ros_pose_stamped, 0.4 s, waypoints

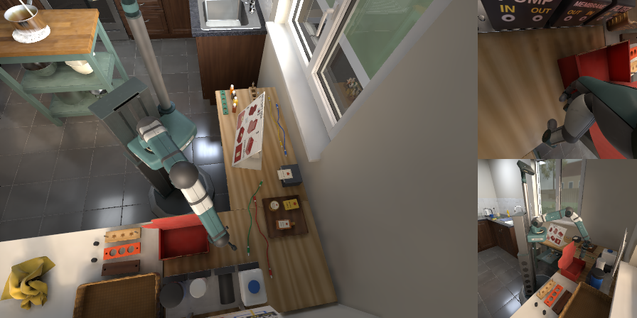R 538 -90 821, -6 64 -77, -39 -72 -57, 28, tips 16 17 107, 16 77 108, 6 44 74. Base. Camera 661 -209 2037, -23 38 -89, 78 62 6
pose: {position: {x: 0.5383, y: -0.0903, z: 0.8209}, orientation: {x: -0.924, y: 0.175, z: 0.096, w: 0.327}}
gripper: {position: 0.0281}
thumb: {thumb_x: 0.0163, thumb_y: 0.0173, thumb_z: 0.1066}
index: {index_x: 0.0160, index_y: 0.0770, index_z: 0.1077}
middle: {middle_x: 0.0060, middle_y: 0.0438, middle_z: 0.0742}
base: {forward: 0.0000, left: 0.0000, turn_left: 0.000}

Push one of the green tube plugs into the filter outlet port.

pose: {position: {x: 0.5344, y: -0.0920, z: 0.8218}, orientation: {x: -0.924, y: 0.176, z: 0.096, w: 0.327}}
gripper: {position: 0.0289}
thumb: {thumb_x: 0.0164, thumb_y: 0.0163, thumb_z: 0.1067}
index: {index_x: 0.0153, index_y: 0.0770, index_z: 0.1076}
middle: {middle_x: 0.0061, middle_y: 0.0438, middle_z: 0.0748}
base: {forward: 0.0000, left: 0.0000, turn_left: -0.001}
